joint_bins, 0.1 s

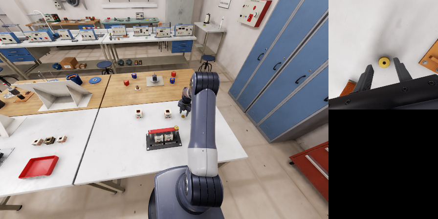R joints 11 58 71 0 52 33, 584 -103 43, -1 0 -100, -70 -71 0, 48. Torso joints 576. Base. Head -8 48. Camera 20 142 750, 66 -9 -74, -14 -99 0

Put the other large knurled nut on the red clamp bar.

128 129 129 128 126 128 110 128 128 128 128 128 128
